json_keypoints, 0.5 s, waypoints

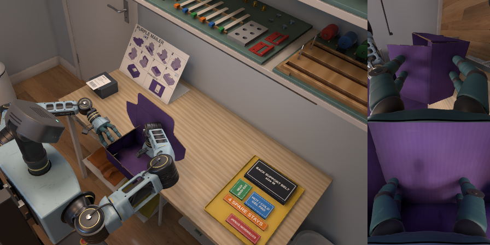R 498 -21 795, -6 0 -100, 1 100 0, 112, tips 19 -66 131, 19 66 131, -19 66 131, -19 -67 131. L 416 140 868, 0 -94 -35, 0 35 -94, 90, tips 18 53 131, 19 -53 131, -19 -54 131, -19 53 131. Base. Camera -108 -674 2031, 54 43 -73, 69 -72 8
{"right": {"points": [505.8, -21.8, 914.8, 497.4, -87.1, 794.8, 499.4, 44.6, 795.2], "thumb": [18.8, -65.8, 131.3], "index": [18.6, 65.9, 131.3], "middle": [-18.6, 66.4, 131.2], "ring": [-18.6, -67.3, 130.7]}, "left": {"points": [416.2, 252.8, 909.9, 415.9, 159.2, 816.9, 416.4, 121.2, 919.8], "thumb": [18.2, 53.1, 130.7], "index": [18.6, -52.7, 130.9], "middle": [-18.6, -53.6, 131.3], "ring": [-18.6, 52.9, 131.0]}, "base": [0.0, 0.0, 0.000]}

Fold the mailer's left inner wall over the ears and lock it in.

{"right": {"points": [508.0, -22.2, 904.6, 497.7, -87.9, 785.0, 499.6, 43.8, 785.0], "thumb": [19.1, -65.6, 131.4], "index": [18.6, 65.7, 131.5], "middle": [-18.6, 64.0, 132.1], "ring": [-18.6, -60.2, 133.7]}, "left": {"points": [417.8, 206.7, 930.9, 417.1, 155.5, 809.2, 418.0, 81.2, 890.2], "thumb": [18.5, 52.3, 131.2], "index": [18.6, -52.9, 130.6], "middle": [-18.6, -53.1, 131.2], "ring": [-18.6, 53.1, 131.0]}, "base": [0.0, -0.1, 0.000]}
